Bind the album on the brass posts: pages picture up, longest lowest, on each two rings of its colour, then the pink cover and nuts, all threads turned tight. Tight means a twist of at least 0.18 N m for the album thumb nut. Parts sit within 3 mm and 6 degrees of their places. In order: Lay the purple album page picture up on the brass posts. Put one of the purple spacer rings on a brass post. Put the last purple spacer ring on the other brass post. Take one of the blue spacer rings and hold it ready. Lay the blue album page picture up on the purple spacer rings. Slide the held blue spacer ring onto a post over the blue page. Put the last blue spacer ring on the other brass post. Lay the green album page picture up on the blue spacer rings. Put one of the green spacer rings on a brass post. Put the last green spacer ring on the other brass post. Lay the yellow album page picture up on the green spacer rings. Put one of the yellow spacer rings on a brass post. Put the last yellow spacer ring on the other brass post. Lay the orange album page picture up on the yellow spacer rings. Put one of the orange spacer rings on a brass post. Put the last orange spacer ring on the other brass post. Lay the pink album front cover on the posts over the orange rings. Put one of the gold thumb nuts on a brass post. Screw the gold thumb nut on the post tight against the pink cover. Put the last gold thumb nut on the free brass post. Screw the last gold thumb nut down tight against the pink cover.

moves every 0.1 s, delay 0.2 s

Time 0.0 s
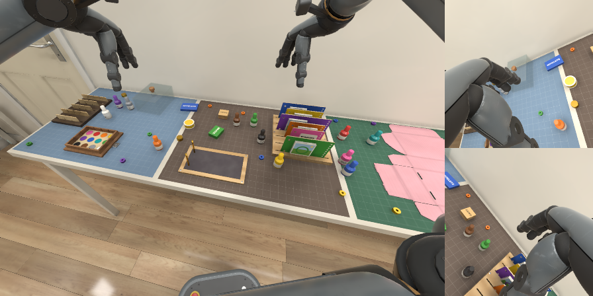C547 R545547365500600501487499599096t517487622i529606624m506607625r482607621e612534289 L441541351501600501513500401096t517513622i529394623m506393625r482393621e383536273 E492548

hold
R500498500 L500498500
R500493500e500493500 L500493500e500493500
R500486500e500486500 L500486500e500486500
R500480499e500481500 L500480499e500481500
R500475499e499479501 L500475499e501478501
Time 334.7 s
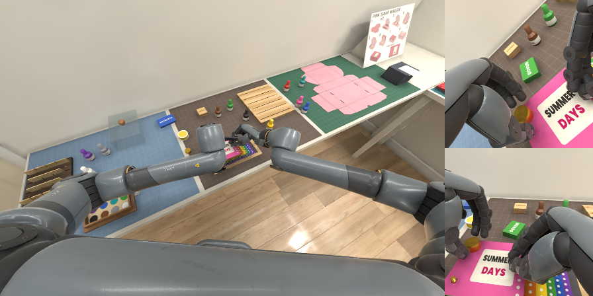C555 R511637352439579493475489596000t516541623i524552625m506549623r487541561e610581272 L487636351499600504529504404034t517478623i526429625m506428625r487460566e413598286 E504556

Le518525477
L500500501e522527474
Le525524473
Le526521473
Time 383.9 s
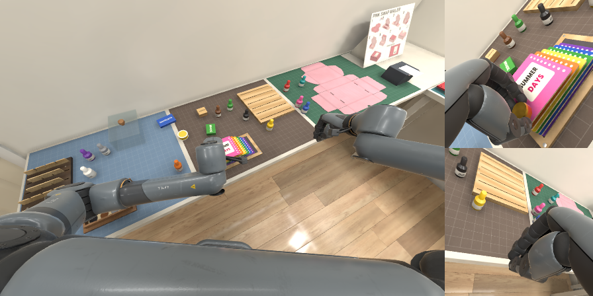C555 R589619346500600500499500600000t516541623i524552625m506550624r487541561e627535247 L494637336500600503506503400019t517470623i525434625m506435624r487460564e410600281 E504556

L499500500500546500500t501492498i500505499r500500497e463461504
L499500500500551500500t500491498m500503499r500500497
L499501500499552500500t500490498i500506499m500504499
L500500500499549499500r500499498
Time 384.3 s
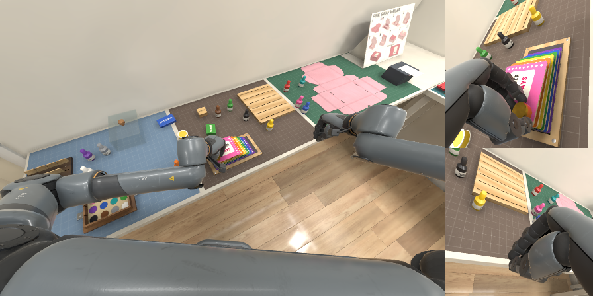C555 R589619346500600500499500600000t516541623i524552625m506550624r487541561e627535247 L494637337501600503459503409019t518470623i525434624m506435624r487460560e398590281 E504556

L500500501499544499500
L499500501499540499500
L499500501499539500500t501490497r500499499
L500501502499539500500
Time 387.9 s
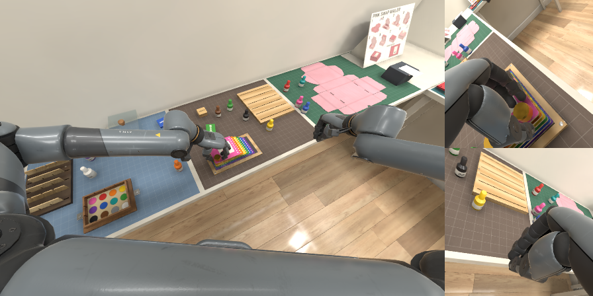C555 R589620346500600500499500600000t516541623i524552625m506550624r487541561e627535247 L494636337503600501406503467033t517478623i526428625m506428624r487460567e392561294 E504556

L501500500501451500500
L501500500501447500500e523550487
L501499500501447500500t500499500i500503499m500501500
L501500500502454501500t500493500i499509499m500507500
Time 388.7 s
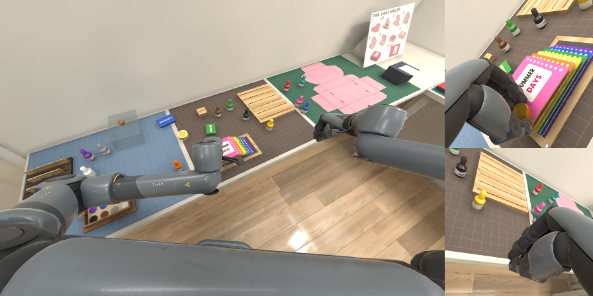C555 R589619346500600500499500600000t516541623i524552625m506550624r487541561e626535247 L494636337501600503505503400021t517472624i525435625m506435625r487460567e406596283 E504556

L499500500500501501500t501495498i500502499m500501499r500500497
L500500500500511500500t501494499i500506499m500504499r500500497
L500500500500524500500r500500497
L499500500500537500500t500494499r500500497
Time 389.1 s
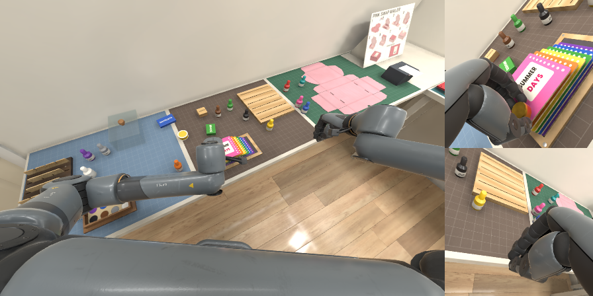C555 R589619346500600500499500600000t516541623i524552625m506550624r487541561e627535247 L494637336500600503505503400020t517470623i525434624m506433624r487460563e409597284 E504556

L498500500500546500500t500493498m500504499r500500497e464460502
L498500501500551499500t499492498i500505499
L499501501499553499500t499491497i500506498m500505498r500499498
L499501501499548499500
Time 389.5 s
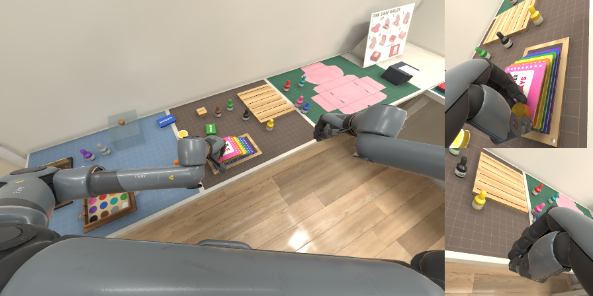C555 R589619346500600500499500600000t516541623i524552625m506550624r487541561e627535247 L494637337501600503450503413018t519469623i525435624m506434624r487460559e397586284 E504556

L499500501500542499500t500490498m500505499r500499499
L499500502500539499500r500499499
L499500502500537500500
L500500502500536500500
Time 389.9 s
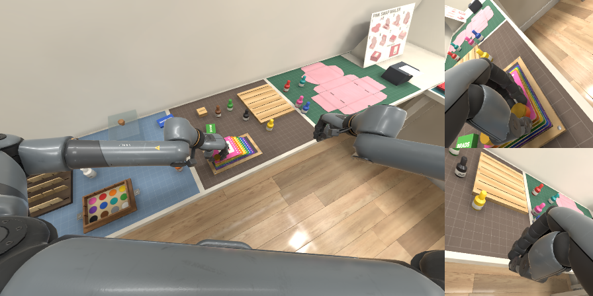C555 R589619346500600500499500600000t516541623i524552625m506550624r487541561e627535247 L494637337503600501407503464018t517470623i525436624m506435624r487459558e391566291 E504556

L501500502499537500500
L501500502499543500500e523509518
L502500502499550500500
L502500501499553499500t497489497r500499499
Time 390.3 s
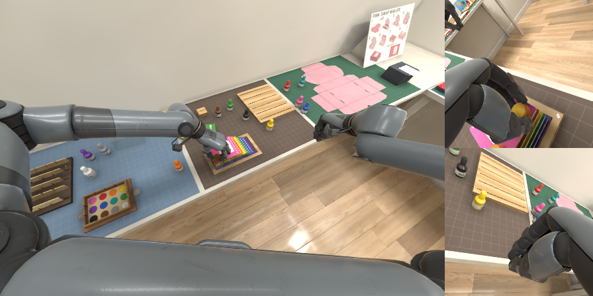C555 R589619346500600500499500600000t516541623i524552625m506550624r487541561e627535247 L494637337503600500402503518018t518470623i525436624m506435624r487458557e397555301 E504556

L503499502499553499500t497489496
L504499503500553499500e549506524
L506499503500552500500e550502521
L506499503500545500500e542500515
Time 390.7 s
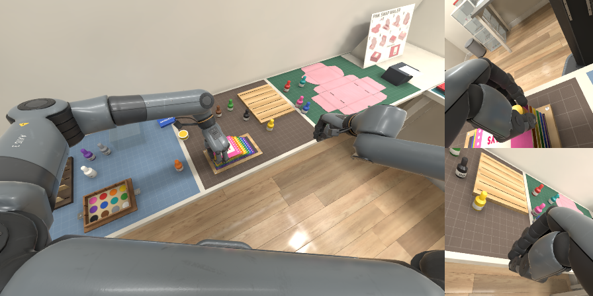C555 R589619346501600501499499600000t516541623i524552625m506550624r487541561e627535248 L494637337502600497433503574015t525468623i525439623m506435624r486457556e412562310 E504556

R502501500 L507499503500534500500t495495499i500502500m500505498e532501509
L506499502500519500500t495500500i500498501m500502499r500501503e519499505
L506499501t494509502i501493501m500497500r500501505
R501501501 L505499500501502500500t493514502i501490501m500494500r500503508
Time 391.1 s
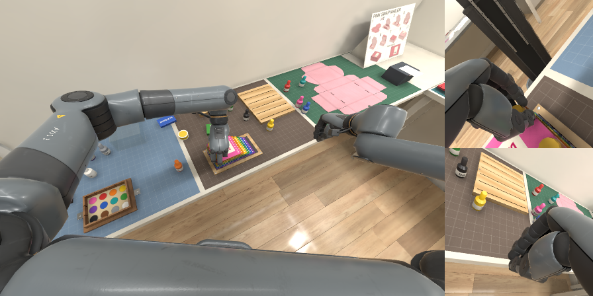C555 R589619346501600500499500600000t516541623i524552625m506550624r487541561e627535247 L494636337500600496493504600010t526464621i525439623m506435624r486457556e428562316 E504556

Lt493514502i501491501m500494501r500502507
Lt493509501i501494501r500501505
Lt497503500i500498500m500499500
R498499500 L498500500t499499500
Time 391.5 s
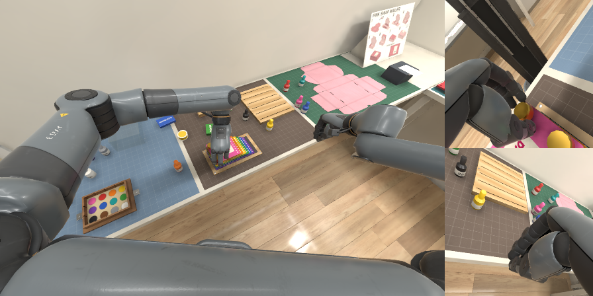C555 R589620346500600500499500600000t516541623i524552625m506550624r487541561e626535247 L495636337500600497496503600032t519478624i526429625m506428625r487460565e429562316 E504556

Li500501500
L499500500
R500500500 L499500500
hold
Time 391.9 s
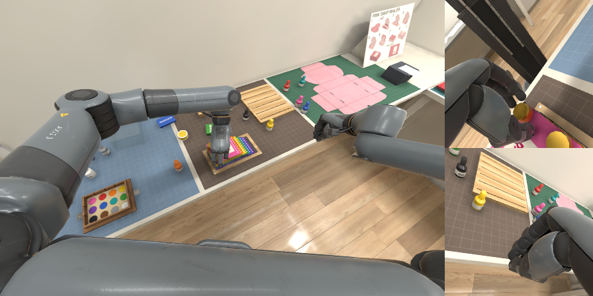C555 R589619346500600500499500600000t516541623i524552625m506550624r487541561e627535247 L495636337500600497497503600034t517478624i526428625m506428624r487460566e430562316 E504556

hold
L500500500
R501500499 L501500500
L501499500500492500500
L499499500500480500500
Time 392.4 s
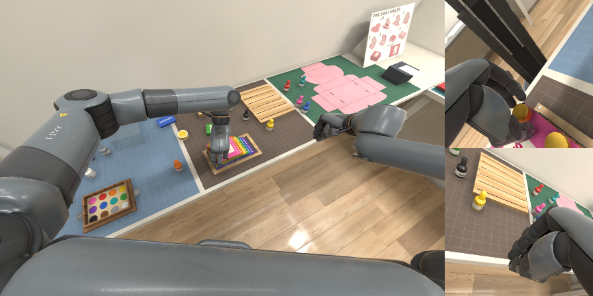C555 R588619346500600500499500600000t516541623i524552625m506550624r487541561e627535247 L494636337500600497497503600033t517478624i526428625m506428624r487460566e429562316 E504556

L497500500500466500500
L498500499500456499500e461498486
L498500499500450499500
L499499499500448500500
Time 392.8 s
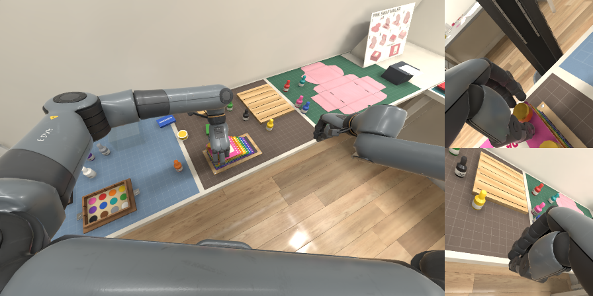C555 R588619346500600500499500600000t516541623i524552625m506550624r487541561e626535247 L494636337500600497476503597033t517478624i526428625m506428624r487460566e422562314 E504556

R500500500 L499500499500448500500e458489477
L499500499501448500500
L499500499501453499500
L500499498500460499500
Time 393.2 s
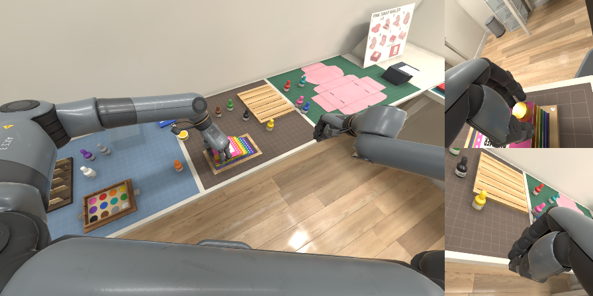C555 R589620346500600500499500600000t516541623i524552625m506550624r487541561e627535247 L494636338502600498412502548033t517478624i526428625m506428624r487460566e405559306 E504556

L501500498500464499500
L502500498500465499500
L502500498501465499500e487533476
L500500499501465500500
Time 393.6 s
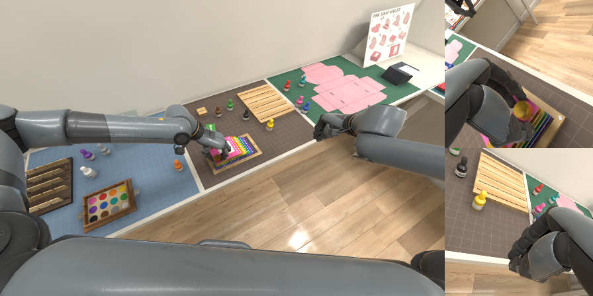C555 R589619346500600500499500600000t516541623i524552625m506550624r487541561e627535247 L493636338502600500401502487033t517478624i526428625m506428624r487460566e394556298 E504556

L500500499501460500500
L501500499501453500500e508555476
L501500500501449500500
L501500501501448501500t500498500i500502500
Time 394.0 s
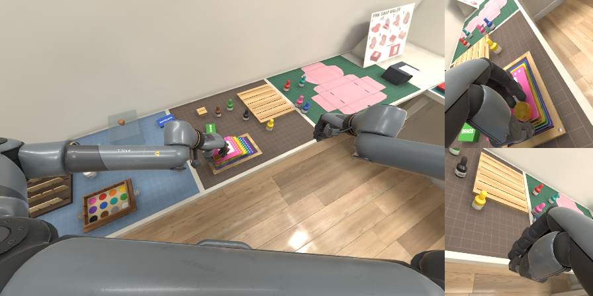C555 R589619346500600500499500600000t516541623i524552625m506550624r487541561e627535247 L494636337502600501422503438033t517478624i526428625m506428624r487460566e391571289 E504556

L501500500501454501500t500493500i499507500m500506500
L501501500501462501500t500489500i499511500m500511501
L500502500501476501500t500496499i500502499m500501500
Lt501493498i500502499m500500499r500500498
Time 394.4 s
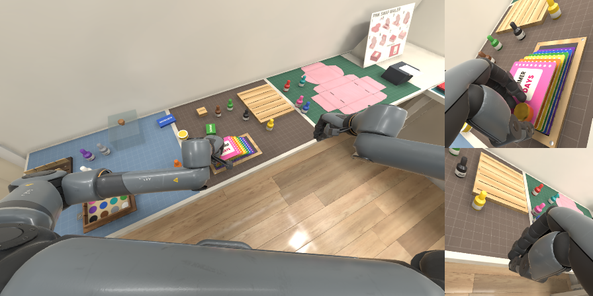C555 R589619346500600500499500600000t516541623i524552625m506550624r487541561e627535247 L494636337502600503483503402029t517476624i526431625m506430624r487460566e401592283 E504556

L499502499t502488496i500504498m500502497r500500497
L499501500500501501500r500500497
L499500500500510501500t501489497i499508498m500504499r500500497e490490502
L499500501500522500500r500500497
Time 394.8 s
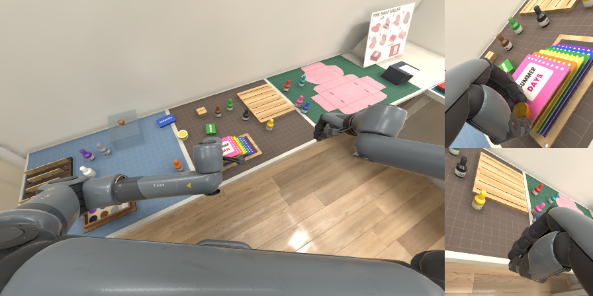C555 R589619346500600500499500600000t516541623i524552625m506550624r487541561e627535247 L494637337500600504504504400020t517470623i525433625m506434624r487460565e407597283 E504556

L499501501500535500500r500500497
L499501500499545500500r500500497e467461503
L499501500499551500500
L500502500499552499500r500499498
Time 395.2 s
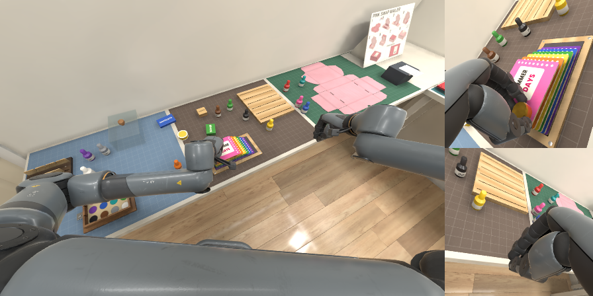C555 R589619346500600500499500600000t516541623i524552625m506550624r487541561e627535247 L493637337500600504474504403019t517470623i525434624m506435624r487460561e400590283 E504556

L500501500499548499500
L500501500499542499500
L499501501499538499500r500499499
L499501501499535500500
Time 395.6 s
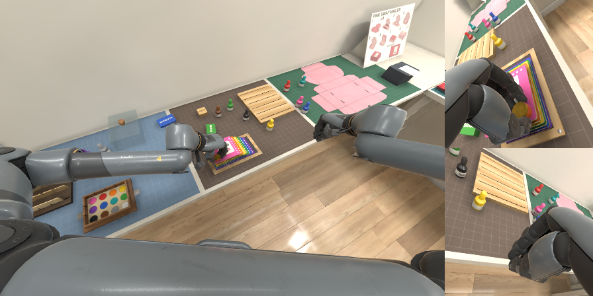C555 R589619346500600500499500600000t516541623i524552625m506550624r487541561e627535247 L494637337502600502421503439018t517470623i525434624m506435623r487459558e391570289 E504556

L500501501500535500500
L500501501500537500500
L500501501499543500500
L501500500499548500500
